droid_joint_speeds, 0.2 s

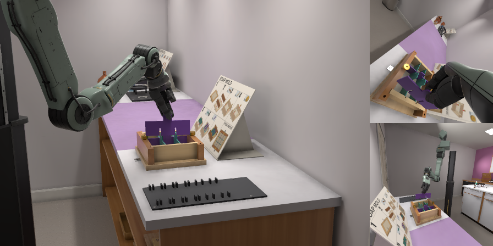R joints -81 13 105 9 -78 -47, 143 581 191, 33 18 -93, -53 85 -2, 0, tips 19 46 148, 31 63 150, 7 65 149, -14 52 68. Torso joints 836. Base. Camera 984 -833 559, -46 85 -24, 88 48 -1

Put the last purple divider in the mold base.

[-0.01, 0.34, -0.67, 0.43, 0.21, -0.64, 1.00, 0.000, 0.000, 0.000, 0.000, 0.000, 0.000, 0.000, 0.000, 0.000, 0.000, 0.000, 0.000, 0.000, 0.000, 0.000, 0.00]
